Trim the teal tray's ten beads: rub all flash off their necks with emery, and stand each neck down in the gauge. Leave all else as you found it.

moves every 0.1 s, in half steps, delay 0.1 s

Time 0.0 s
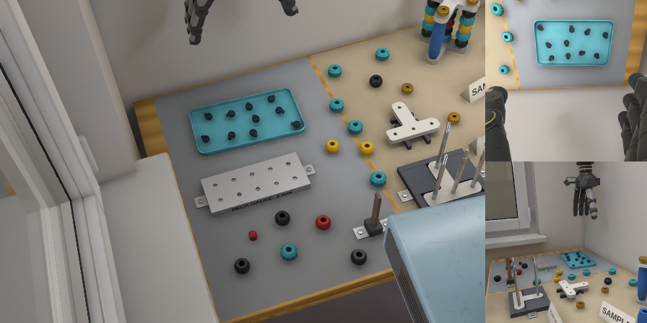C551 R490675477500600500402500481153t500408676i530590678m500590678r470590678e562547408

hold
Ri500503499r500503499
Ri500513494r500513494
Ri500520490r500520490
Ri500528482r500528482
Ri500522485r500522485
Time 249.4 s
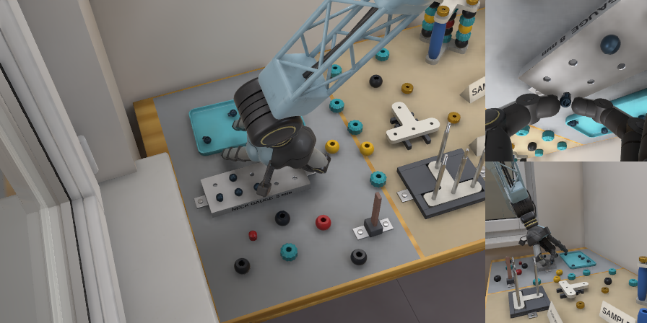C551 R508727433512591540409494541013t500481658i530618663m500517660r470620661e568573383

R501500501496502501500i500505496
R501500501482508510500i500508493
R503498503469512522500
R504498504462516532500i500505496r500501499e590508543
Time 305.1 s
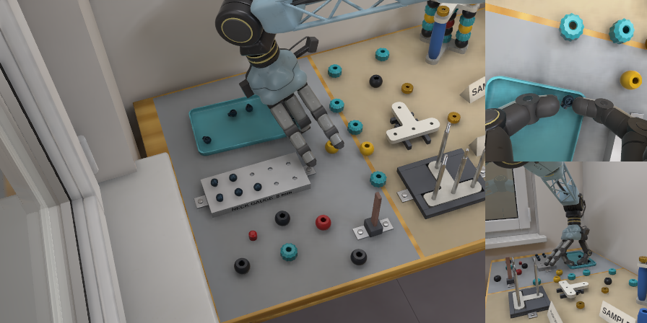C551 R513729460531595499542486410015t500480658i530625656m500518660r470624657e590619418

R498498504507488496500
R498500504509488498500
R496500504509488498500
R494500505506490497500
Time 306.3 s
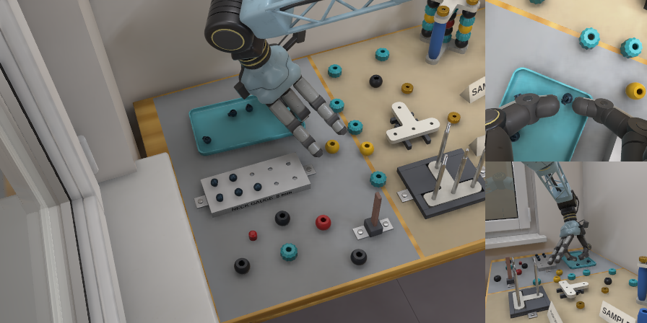C551 R511724463534593513554492416015t500480658i530625657m500518660r470624657e587615416

hold
hold
R500492500499518501500
R501486501498538504500
R501490501498558507500e500514506
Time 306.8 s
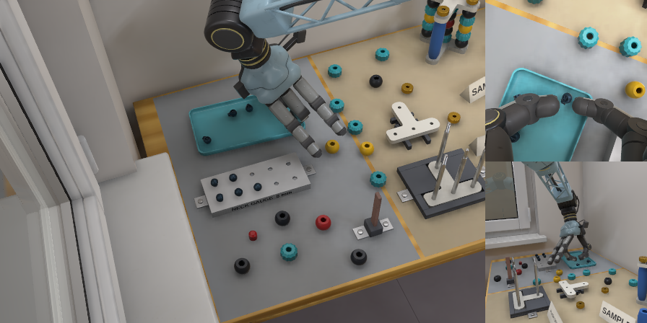C551 R511724463534594509547492412015t500480658i530625657m500518660r470624657e586615416

R504498502497574508500e507522510
R504502502498586510500
R504500502502594511500e526510508
R506500500504596513500
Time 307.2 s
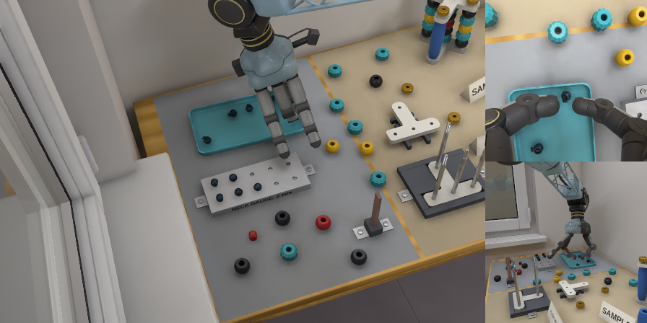C551 R511723463527596490492492401015t500480658i530625657m500518660r470624657e589618417

R506502500504596513500
R506502500505594512500e550482501
R506502497507592510500
R506500497508590509500
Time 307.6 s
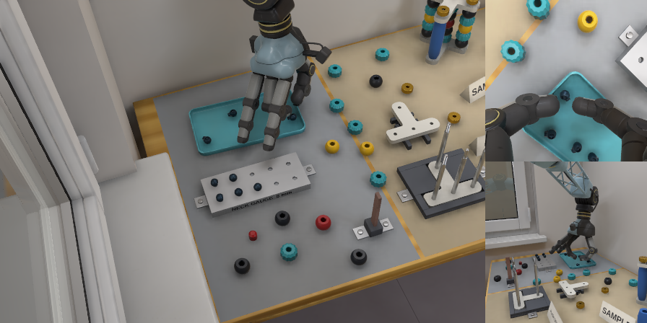C551 R511724463511598481436493424015t500480658i530625657m500518660r470624657e596616418

R506500497508586506500e537458488
R503500497510584505500
R503502497511582503500e517448480
R502498496511580501500
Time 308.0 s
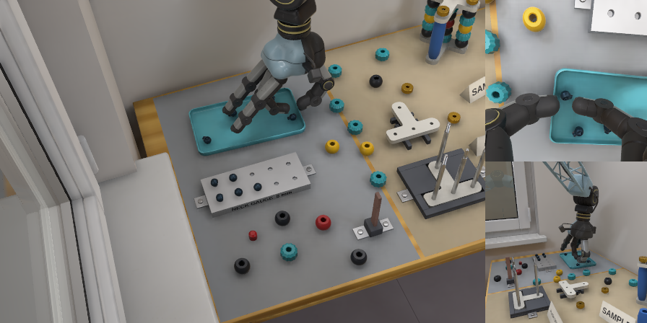C551 R512724462495599486403492479015t500480658i530625657m500518660r470624657e603607415

R500500497510578499500
R501502499509576498500
R501500499509576498500e465450467
R501500499509578495500
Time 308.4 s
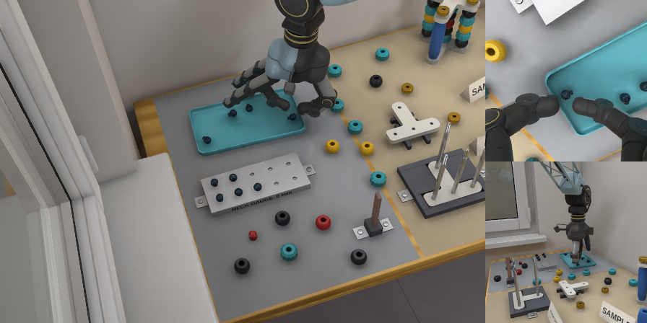C551 R512724462491600498407493536015t500480658i530625657m500518660r470624657e600595409

R500500497507578493500
R497500497507578493500e437468466
R500502497506578492500
R501500499505574490500
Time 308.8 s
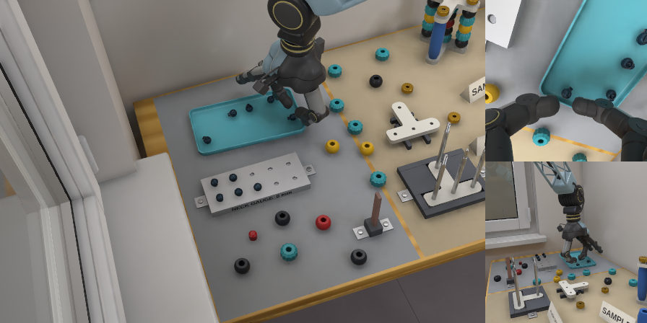C551 R512725462498600508448492585015t500480658i530625657m500518660r470624657e585585400

R500500500502570490500
R499500501502562490500
R500502503502554493500e459506491
R499500499502534496500
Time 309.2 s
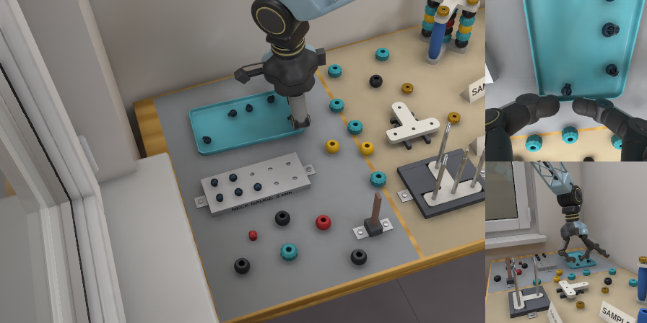C551 R512725462507599508490493599015t500480658i530625657m500518660r470624657e576585396

R503500500500514497500
hold
hold
hold
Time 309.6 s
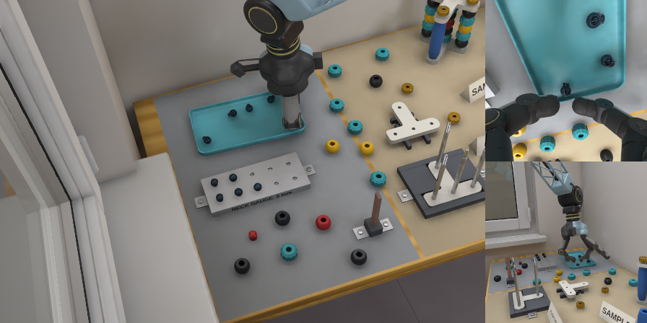C551 R512725462510599507506493600015t500480658i530625657m500518660r470624657e573585396

R494510500500504500500
R490518501500508500500
R493522501
R499518501
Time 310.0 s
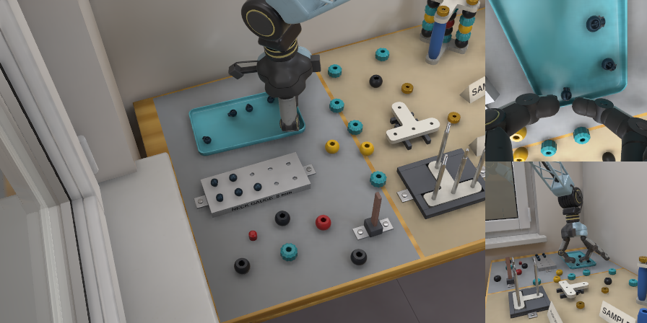C551 R511727462511599506509493599015t500480658i530625657m500518660r470624657e571587396

hold
hold
hold
Rt500501500
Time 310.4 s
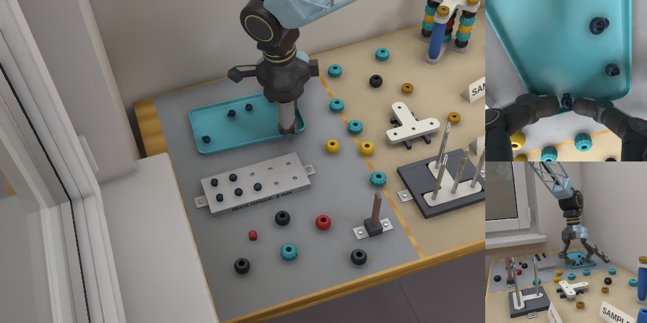C551 R511729462511599506509493599015t500480658i530625657m500518660r470624657e570588397

hold
hold
R501502501
R501502501500502500500
hold
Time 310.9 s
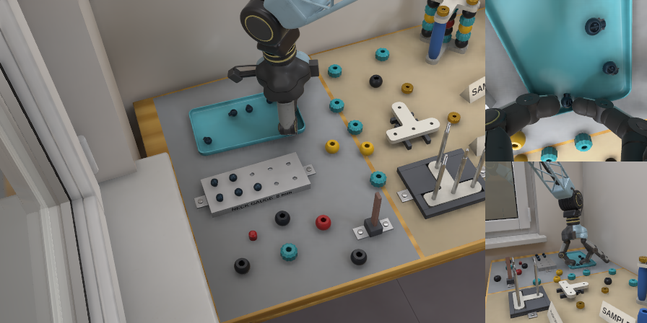C551 R511729462511599506509493599014t500480658i530625657m500518660r470624657e570588397

R501502501
hold
hold
Rt500503500m500497500
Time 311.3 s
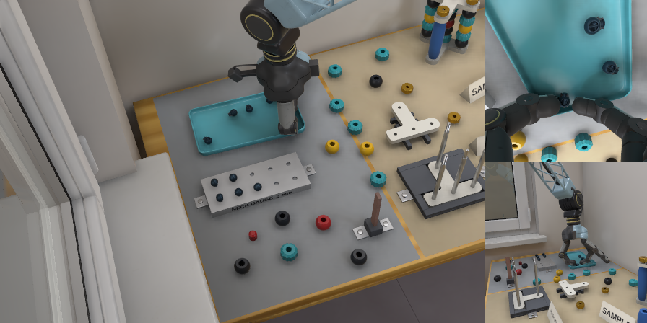C551 R511729462511599506510493599014t500480658i530625657m500518660r470624657e570588397

Rt500505500m500495500
Rm500495500
Rt500505500m500495500
Rt500500499m500498499
Rt500501498i500495504m500496497r500496503
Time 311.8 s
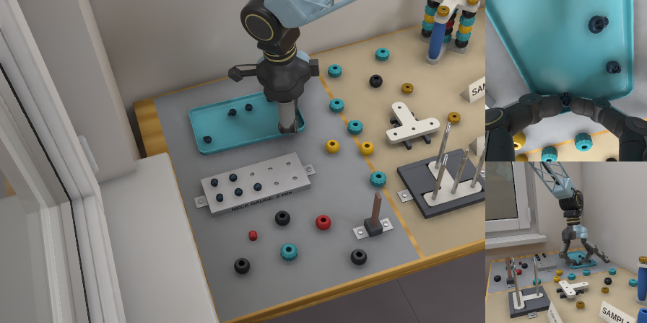C551 R511729462511599506510493599008t500483659i530625657m500514661r470624657e570588397

Ri500493506r500493505
Ri500493506m500497498r500493506
R500498500i500493505r500494505
R500488500i500492506r500495504
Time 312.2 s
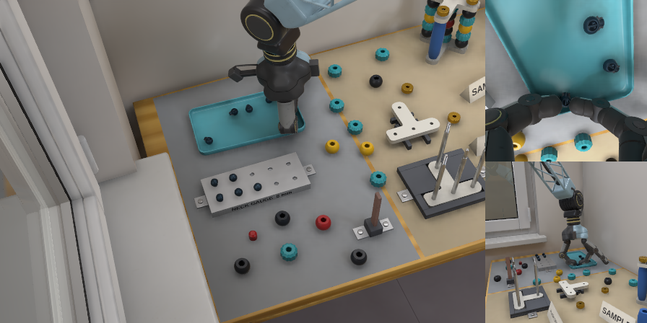C551 R511729462511599506510493599008t500483658i530619661m500514660r470619662e570589397

R500480500r500494504
R500476500
R500480500
R500488500
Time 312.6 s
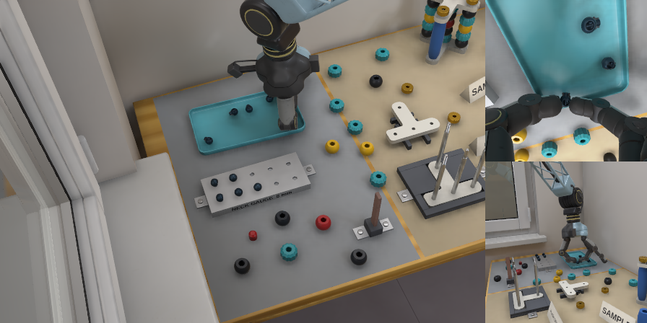C551 R511726462511599506510493599008t500483658i530612667m500514660r470612666e571587396

Ri500499501r500498501
hold
hold
hold
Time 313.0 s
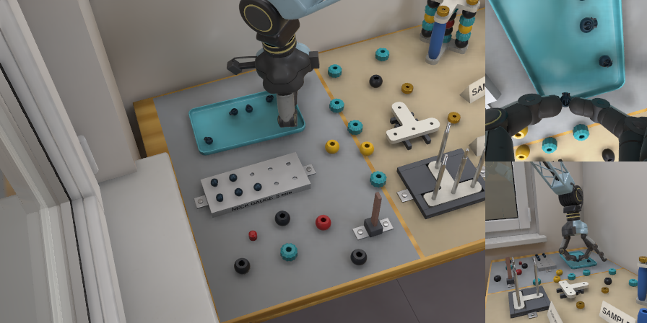C551 R511725462511599506510493599008t500483658i530611668m500514660r470610668e571586396

hold
R495494483502484496500
R488490463502466493500
R479484441503448489500e486472472
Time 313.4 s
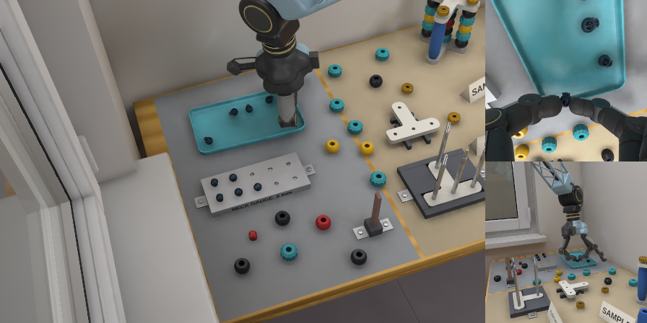C551 R510724460512599507502492600008t500483658i530611668m500514660r470610668e570584394

R474482426505436485500e482464462
R470486416508428482500e476460452
R469492412511424482500e472458448
R473502416511426485500
